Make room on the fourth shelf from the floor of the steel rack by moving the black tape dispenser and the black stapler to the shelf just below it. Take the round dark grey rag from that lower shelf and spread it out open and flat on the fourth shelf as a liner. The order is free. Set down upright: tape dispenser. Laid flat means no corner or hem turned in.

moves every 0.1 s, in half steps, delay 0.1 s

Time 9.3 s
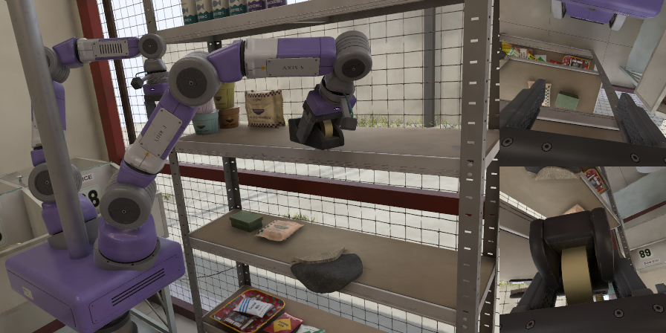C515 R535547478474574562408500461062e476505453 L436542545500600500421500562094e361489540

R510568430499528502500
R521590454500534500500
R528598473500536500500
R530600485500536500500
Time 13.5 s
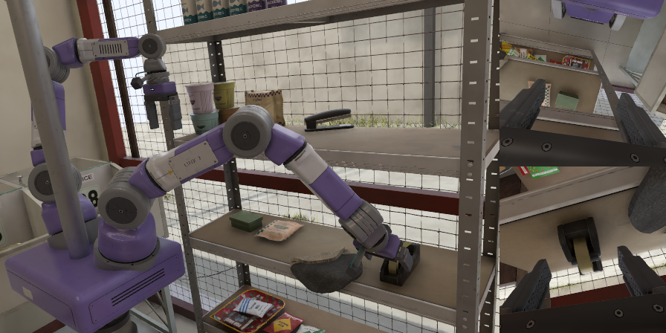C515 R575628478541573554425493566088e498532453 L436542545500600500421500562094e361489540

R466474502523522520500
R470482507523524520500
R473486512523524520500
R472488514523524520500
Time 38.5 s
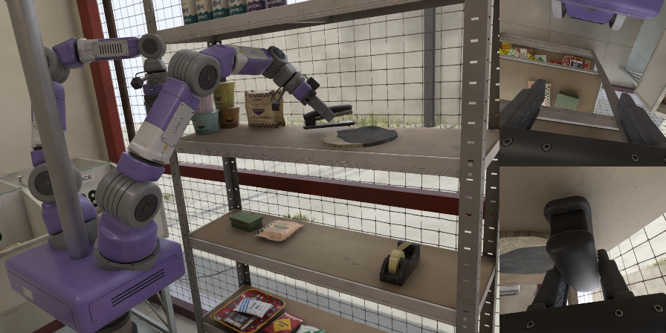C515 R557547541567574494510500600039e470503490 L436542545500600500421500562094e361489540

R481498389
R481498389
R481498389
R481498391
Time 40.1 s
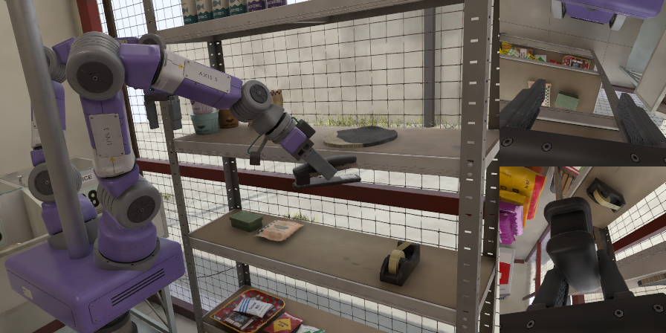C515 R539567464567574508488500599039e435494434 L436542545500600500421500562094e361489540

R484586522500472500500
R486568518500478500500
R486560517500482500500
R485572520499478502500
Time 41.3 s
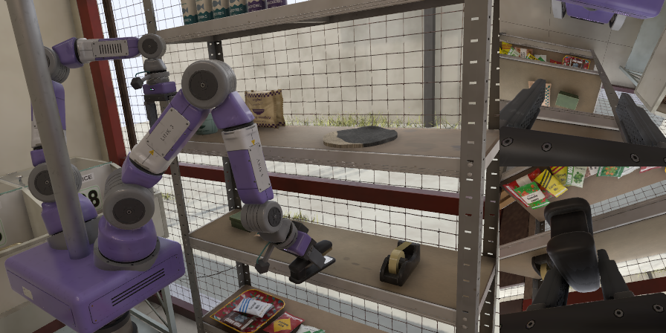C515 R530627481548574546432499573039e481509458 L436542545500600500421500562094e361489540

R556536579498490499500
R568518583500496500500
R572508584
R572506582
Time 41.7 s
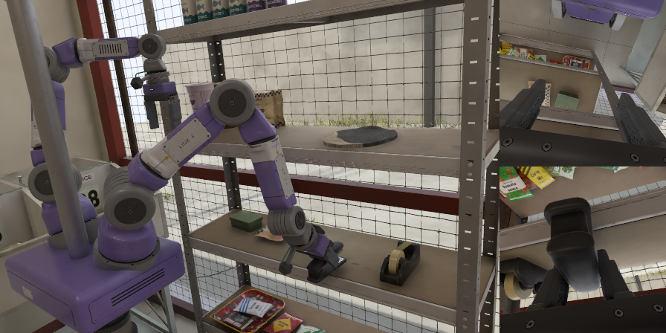C515 R543635498545575549427500568039e492520468 L436542545500600500421500562094e361489540

R569504579
R559504565
R544506546
R529510528
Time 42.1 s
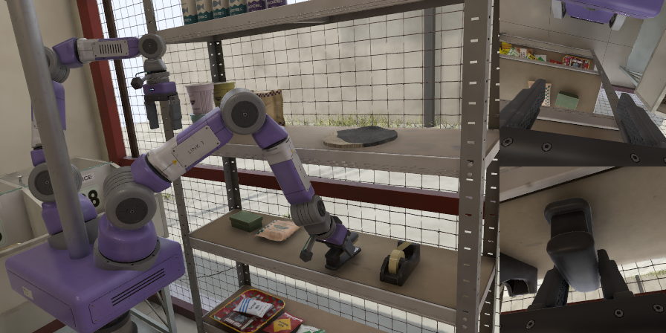C515 R556637514545575549427500568039e496526475 L436542545500600500421500562094e361489540

R515518518
R508518509501500498527
hold
R501502498
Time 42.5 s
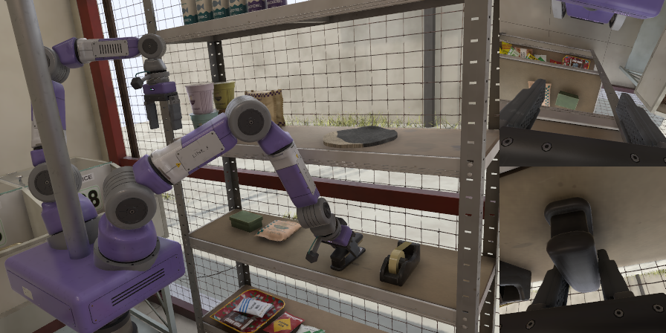C515 R559640517546574549427500568039e498531478 L436542545500600500421500562094e361489540

hold
hold
R500500500
hold
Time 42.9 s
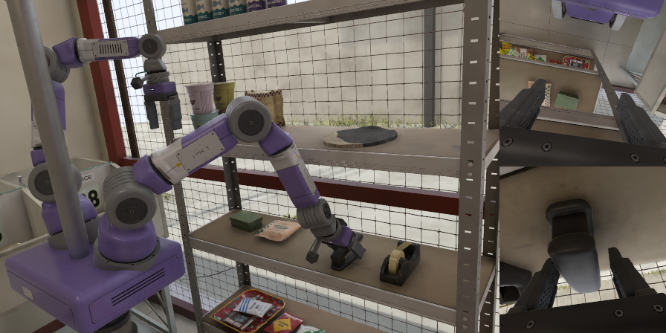C515 R560641517546574549427500568066e498531478 L436542545500600500421500562094e361489540

hold
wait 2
R488492486
R474484471
R458476455
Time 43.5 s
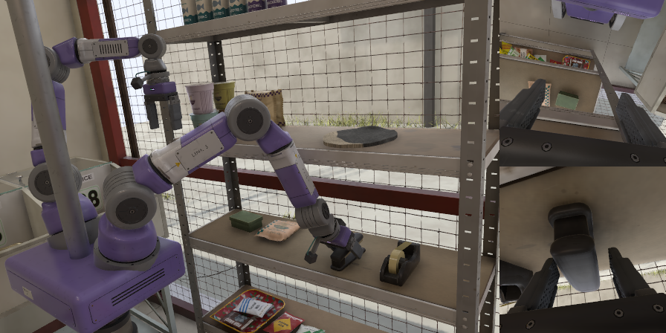C515 R558640515546574549427500568066e498530478 L436542545500600500421500562094e361489540

R448472445e476456476
R441472437e474456471
R439474434499500502528e473458466
R441474435
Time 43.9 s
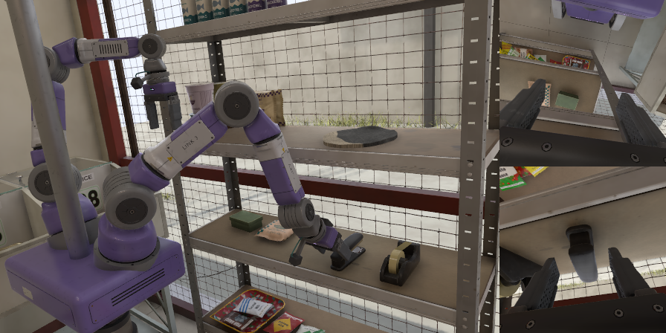C515 R546634503546574549427500568066e493522472 L436542545500600500421500562094e361489540

R447474443
R458480455
R472484470
R486492485
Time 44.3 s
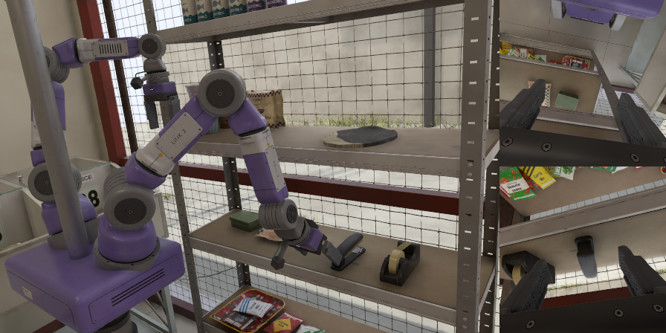C515 R536629492546574549427500568094e487514465 L435542545500600500421500562094e361489540

hold
hold
hold
R500500500
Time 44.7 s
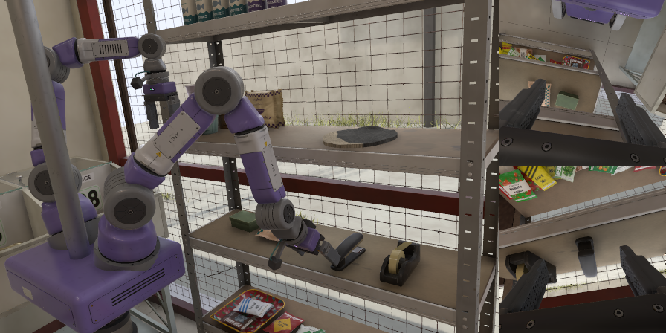C515 R535628490546575549427500568094e486513464 L436542545500600500421500562094e361489540

hold
hold
hold
hold
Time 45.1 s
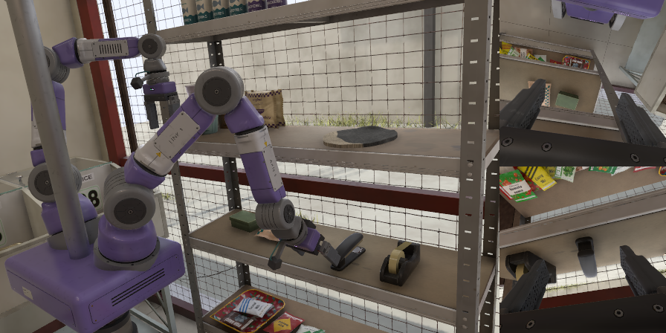C515 R535628490545575549427500568094e486513463 L436542545500600500421500562094e361489540

hold
hold
hold
hold
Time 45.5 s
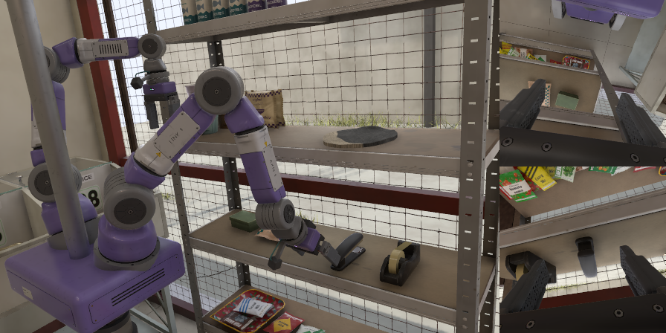C515 R535628490545575549427500568094e486513463 L436542545500600500421500562094e361489540

done
